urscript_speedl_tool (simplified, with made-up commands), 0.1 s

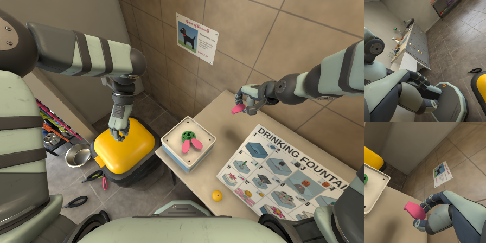R 212 435 342, 0 100 0, -28 0 96, 24, tips 12 21 104, 20 59 105, 5 57 105, -8 36 48. L -200 470 264, 0 100 1, 27 -1 96, 34, tips 12 -16 105, 20 -63 105, 6 -63 105, -9 -34 55. Base. Head 0 57. Camera 700, 0 84 54, 100 0 0

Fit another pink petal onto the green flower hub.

right: speedl(in_tool([0.151, 0.066, -0.051, 0.00, -0.01, -0.69]), a=5)
right: rq_move(225)
right: set_thumb([0.000, 0.000, 0.000])
right: set_index([0.000, 0.000, 0.000])
right: set_middle([0.000, 0.000, 0.000])
right: set_ring([0.000, 0.000, 0.000])
left: speedl(in_tool([0.000, 0.000, 0.000, 0.00, 0.00, 0.00]), a=5)
left: rq_move(147)
left: set_thumb([0.000, 0.000, 0.000])
left: set_index([0.000, 0.000, 0.000])
left: set_middle([0.000, 0.000, 0.000])
left: set_ring([0.000, 0.000, 0.000])
set_base([0.000, 0.000, 0.00])
set_head([0.00, 0.00])
